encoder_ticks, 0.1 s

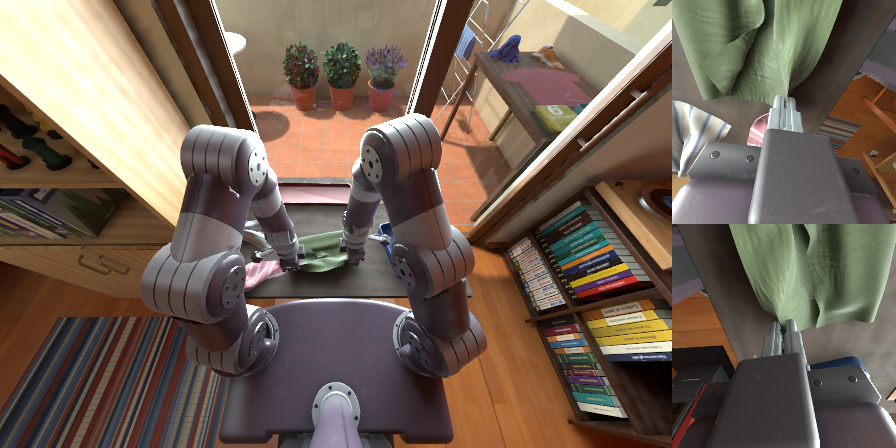R joints -27 40 -3 135 1 9 -70, 322 -55 63, -1 0 -100, 99 10 -1, 7. L joints -11 18 34 126 -164 -2 93, 298 139 52, 0 -1 -100, -99 -14 0, 2. Torso joints 699. Base. Head 0 57. Camera 12 0 761, 54 0 -84, 0 -100 0
1741,2499,2018,3584,2055,2147,1256,7,1918,2247,2438,3478,188,2022,3103,2,699,0,0,2048,2048,2701

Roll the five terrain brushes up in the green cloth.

1752,2495,2012,3555,2075,2197,1220,6,1936,2261,2393,3482,169,1989,3105,3,700,0,0,2048,2047,2701
